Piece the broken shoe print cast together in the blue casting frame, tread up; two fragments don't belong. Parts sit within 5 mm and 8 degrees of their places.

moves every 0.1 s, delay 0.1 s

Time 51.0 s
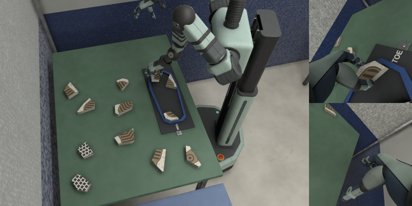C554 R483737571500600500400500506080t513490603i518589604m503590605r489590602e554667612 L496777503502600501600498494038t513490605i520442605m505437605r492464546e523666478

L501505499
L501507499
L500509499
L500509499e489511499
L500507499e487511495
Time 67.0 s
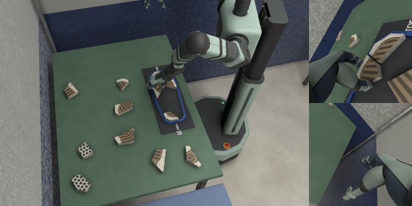C554 R496737592500600501400500506080t513490603i518589604m503590605r489590602e568667634 L499782486502600500599498488042t512492605i520435605m505439605r492463547e534673449

L498502501
L499500501
hold
hold
hold
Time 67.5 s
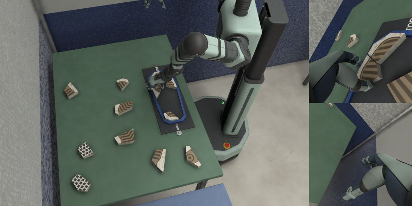C554 R496737592500600501400500506080t513490603i518589604m503590605r489590602e568667634 L498783487502600500599498488042t512492604i520435605m505440605r492463547e533674450

L499501501
hold
L499501501
Lt503478497i499507499
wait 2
Lt501489500i500503500m500504499
Lt499500500i501500500m500501500
Lt500501500i500499500m500499500
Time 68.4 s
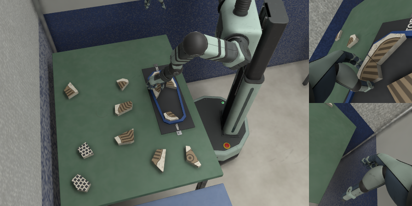C554 R496737592500600501400500506080t513490603i518589604m503590605r489590602e568667634 L497783487502600500599498488043t512494605i519436605m505440605r492463547e533674450

hold
Lt500499500i500498500m500498500
Lt501499500i500497500m500498500
Lt501503500i500492500m500493500
Lt501506500i500486500m500484500r500501504
Lt501506500i501485500m500481500
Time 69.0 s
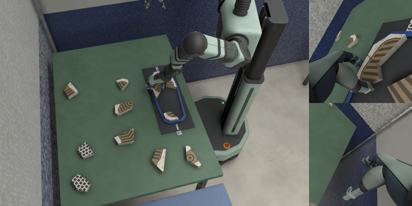C554 R496737592500600501400500506080t513490603i518589604m503590605r489590602e568667634 L497783487502600500599498488052t512498604i519432605m505436604r492464547e532674450

Lt501502500m500483500r500501504
Lt500498500i500499500m500496500r500501504
Lt500496500i500503500m500503500r500501504
Lt500496500r500501504
Lm500503500
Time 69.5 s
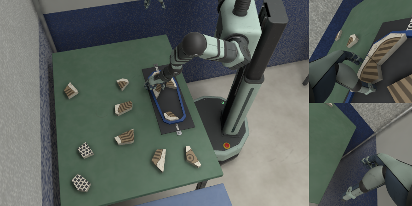C554 R496737592500600501400500506080t513490603i518589604m503590605r489590602e568667634 L497783487502600500599498488065t513500604i520422605m505421605r492466554e532674450

L501494500
L501485500
L495476502500497500500
L483471505500492501500
L468475508500486501500
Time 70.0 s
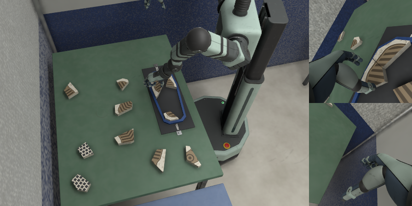C554 R496737592500600501400500506080t513490603i518589604m503590605r489590602e568667634 L495776487502600500600498492062t513498604i520423605m505423605r492466556e536670451

L454487512500480500500
L446497513500477500500
L444500513499476500500
L449499512499477500500
L455498511500479501500
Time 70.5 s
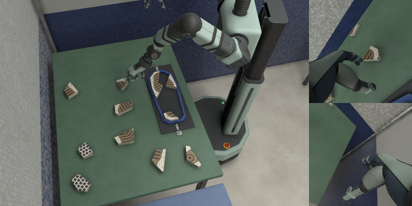C554 R496737593500600501400500506080t513490603i518589604m503590605r489590602e568667634 L469772494502600499595498530062t513498604i520423605m505423605r492466556e529670471

L464498508500483501500
L474499506500488501500
L485500503500493501500
hold
hold
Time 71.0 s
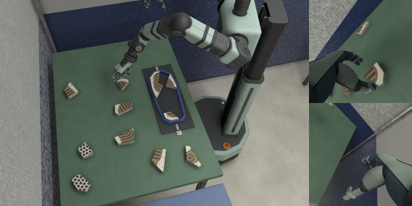C554 R496737593500600500400500506080t513490603i518589604m503590605r489590602e568667634 L454772498501600500585499552062t513498604i520423605m505423605r492466556e522680485

hold
L501499499
L501500499t500501500m500499500
L501507499t500504500i500496500m500496500
L501516500
L501522500t500503500
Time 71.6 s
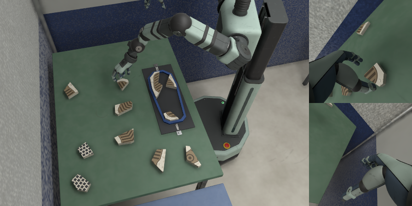C554 R496737593500600500400500506080t513490603i518589604m503590605r489590602e568667634 L454773497501600500585499552065t513499604i520422605m505422605r492466556e522680485

L501524500500499500500
L501520499
L502515499
L502507499
L501502499
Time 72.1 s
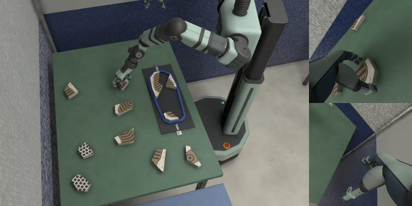C554 R496737593500600500400500506080t513490603i518589604m503590605r489590602e568667634 L454784498501600500585499553070t512502604i520419605m505420605r492466556e519688487

hold
hold
Lt500497500i500504500m500503500
Lt500494500i500507500m500506500
Lt500494500i500507500
Lt500494500i500507500m500505500
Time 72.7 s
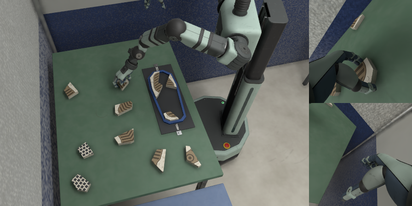C554 R496737593500600500400500506080t513490603i518589604m503590605r489590602e568667634 L454784498501600500585499553062t513498604i520424605m505424605r492466556e518688487

Lt500494500i500507500m500505500
Lt500494500i500506500m500505500
Lt500500501i500501500m500505500
Lt500495500i500503500m500501500
Lt501486499i499506500m500504500r500500498
Lt501478498i499509500m500507499
L501498499i499510500m500508499r500500497
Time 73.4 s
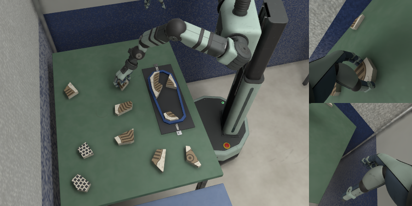C554 R496737593500600500400500506080t513490603i518589604m503590605r489590602e568667634 L454784498501600500585499553052t513493604i520429605m505428605r492466555e518688487

L501490499i499512499m500510498
L502480498500501500500r500500498
L508471494501506500500t501480498r500500498
L518468488501512500500r500500498
L530477479501522501500e519467455
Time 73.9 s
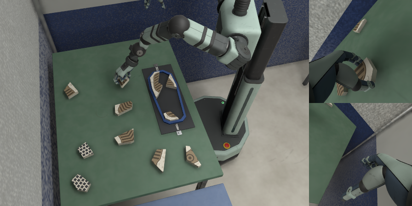C554 R496737593500600500400500506080t513490603i518589604m503590605r489590602e568667634 L456776496501600500588499547051t512493605i520430605m505429605r492466551e521682484

L541491471500529501500r500500498e522474441
L546499467500532500500
L546500467501533500500
L545500468501533500500r500499498
L546500468500533500500
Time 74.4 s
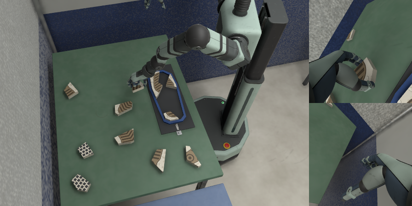C554 R496737592500600500400500506080t513490603i518589604m503590605r489590602e568668634 L478772481501600501600499495051t512493605i520430605m505429605r492466549e535669454

L547500468500534500500
L547500468500535500500
L546501469500535500500t502480497m499509499r499499499
L546501470500535500500e537500481
L545500470499534500500e521485503
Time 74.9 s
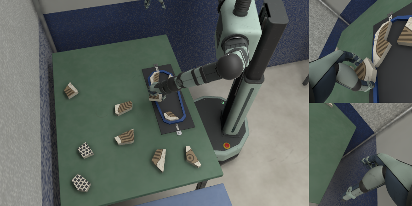C554 R496737592500600501400500506080t513490603i518589604m503590605r489590602e568668634 L502772465500600502578501437051t512493605i520430605m505429605r491464547e561674423

L544499468498533500500e507479515
L542500469498531499500e496481519
L536502473499527499500e487487519
L525506481499518499500e481494515
L515508488499510499500e481500510
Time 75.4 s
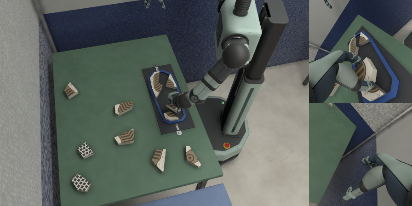C554 R496737592500600501400500506080t513490603i518589604m503590605r489590602e568668634 L523772450501600501534501406051t513493604i520430605m505429605r491464546e565666428

L507506495499505500500e487502505
L502502498499502500500
L501499500
hold
hold
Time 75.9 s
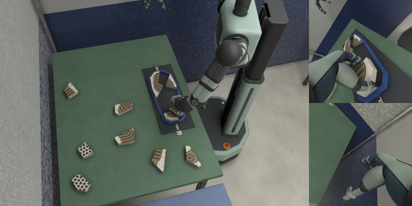C554 R496737592500600501400500506080t513490603i518589604m503590605r489590602e568668634 L525775448501600500528500404051t513493604i520430605m505429605r491464546e560666431

hold
Lt500480498i500511499
L501500501
hold
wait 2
L501499499503499497500e494503500
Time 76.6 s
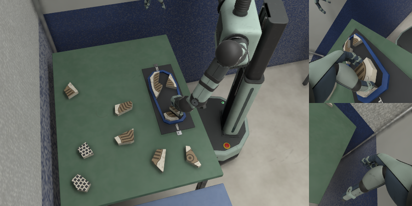C554 R496737592500600501400500506080t513490603i518589604m503590605r489590602e568668634 L525775449502600500528500404051t512493604i520430605m505429605r491464546e560666431

L502499497505499493500e488507499
L502501496506499492500
L502502497505499493500
L502503499503499496500
L502504500
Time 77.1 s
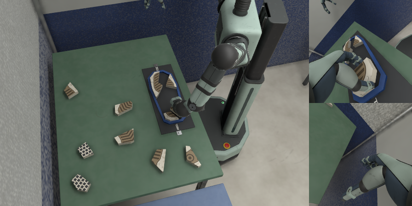C554 R496737592500600501400500506080t513490603i518589604m503590605r489590602e568667634 L526775447512599508530504405051t512493604i520430605m505429605r491464546e556669429

L501503501
hold
L500500500
L499500499
L500501500498500503500
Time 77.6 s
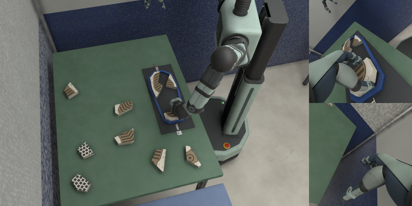C554 R496737592500600501400500506080t513490603i518589604m503590605r489590602e568667634 L526777447513599509531505405051t512493604i520430605m505429605r491464546e556671428

L502503501496501505500
L503504502494501506500t502479498i499511499m500509499
L503506502494500506500
L502506502496500505500
L502505501498500503500
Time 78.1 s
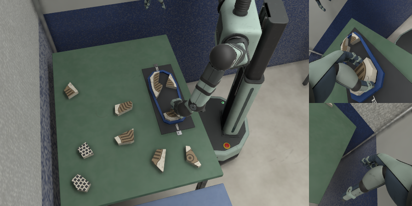C554 R496737592500600501400500506080t513490603i518589604m503590605r489590602e568667634 L526779447505600502530500405051t512493605i520430605m505429605r491464546e555670430

L502504500
L502505499
hold
hold
hold
